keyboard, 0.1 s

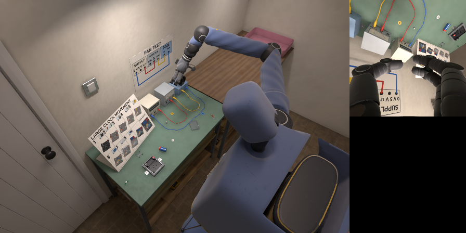R -14 900 1083, -45 89 -10, -11 -16 -98, 20, tips 0 -22 158, 15 21 160, -15 21 160. Base. Camera 1233, 0 76 65, 100 1 0

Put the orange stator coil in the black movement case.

> d10 f13 w1 i2 q5 l1
